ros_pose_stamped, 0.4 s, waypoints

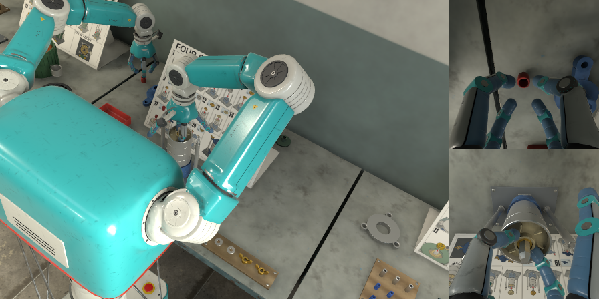R 327 -40 170, 0 0 -100, 69 72 0, 22, tips 0 -16 123, 83 0 118, 0 19 123, -85 0 117. L 583 322 52, 0 0 -100, 71 -71 0, 34, tips 0 24 124, 24 0 123, 0 -23 123, -24 0 123. Base. Camera -333 -505 1004, 61 30 -74, 56 -82 13
right_pose: {position: {x: 0.3274, y: -0.0398, z: 0.1700}, orientation: {x: -0.372, y: -0.928, z: -0.002, w: 0.002}}
right_gripper: {position: 0.0223}
right_thumb: {thumb_x: 0.0000, thumb_y: -0.0165, thumb_z: 0.1229}
right_index: {index_x: 0.0830, index_y: 0.0000, index_z: 0.1184}
right_middle: {middle_x: 0.0000, middle_y: 0.0192, middle_z: 0.1230}
right_ring: {ring_x: -0.0854, ring_y: 0.0000, ring_z: 0.1172}
left_pose: {position: {x: 0.5825, y: 0.3215, z: 0.0517}, orientation: {x: 0.923, y: 0.384, z: 0.002, w: 0.002}}
left_gripper: {position: 0.0339}
left_thumb: {thumb_x: 0.0000, thumb_y: 0.0238, thumb_z: 0.1235}
left_index: {index_x: 0.0236, index_y: 0.0000, index_z: 0.1227}
left_middle: {middle_x: 0.0000, middle_y: -0.0235, middle_z: 0.1233}
left_ring: {ring_x: -0.0241, ring_y: 0.0000, ring_z: 0.1234}
base: {forward: 0.0000, left: 0.0000, turn_left: 0.000}

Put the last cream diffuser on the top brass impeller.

right_pose: {position: {x: 0.3272, y: -0.0397, z: 0.1738}, orientation: {x: -0.372, y: -0.928, z: -0.001, w: 0.002}}
right_gripper: {position: 0.0301}
right_thumb: {thumb_x: 0.0000, thumb_y: -0.0213, thumb_z: 0.1233}
right_index: {index_x: 0.0824, index_y: 0.0000, index_z: 0.1177}
right_middle: {middle_x: 0.0000, middle_y: 0.0231, middle_z: 0.1231}
right_ring: {ring_x: -0.0853, ring_y: 0.0000, ring_z: 0.1170}
left_pose: {position: {x: 0.5821, y: 0.3220, z: 0.0226}, orientation: {x: 0.923, y: 0.384, z: 0.002, w: 0.002}}
left_gripper: {position: 0.0224}
left_thumb: {thumb_x: 0.0000, thumb_y: 0.0173, thumb_z: 0.1236}
left_index: {index_x: 0.0135, index_y: 0.0000, index_z: 0.1234}
left_middle: {middle_x: 0.0000, middle_y: -0.0185, middle_z: 0.1233}
left_ring: {ring_x: -0.0186, ring_y: 0.0000, ring_z: 0.1235}
base: {forward: 0.0002, left: 0.0000, turn_left: 0.000}
